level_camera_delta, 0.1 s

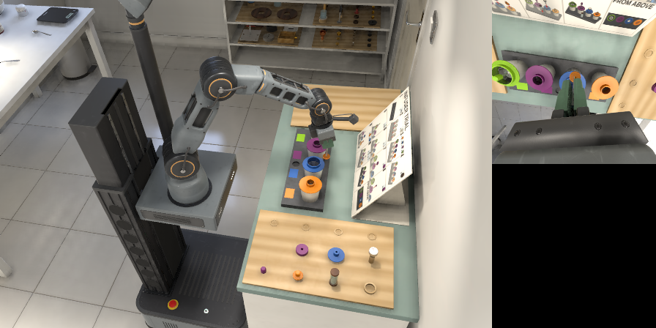R 198 1072 1072, 21 98 1, 10 -1 -99, 5. Base. Camera 1268, -6 73 68, 100 8 0

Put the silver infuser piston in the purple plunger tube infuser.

R491500552500498500495 B500500500
